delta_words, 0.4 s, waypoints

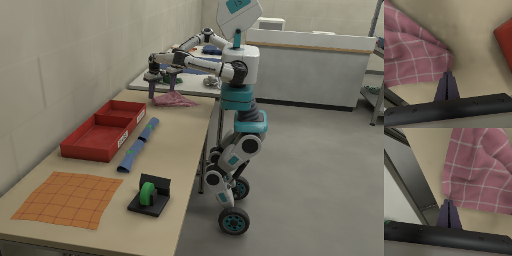R -107 718 2201, -12 99 8, -60 0 -80, 3. L -233 718 2027, -12 99 9, -60 0 -80, 2. Base. Camera 770, 2 42 91, 100 -5 0

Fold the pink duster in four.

R right 20 up 63 near 15 tipaway 2 cw 1 tipleft 2 open 3 L right 16 up 63 near 12 tipaway 2 cw 1 tipleft 2 close 1
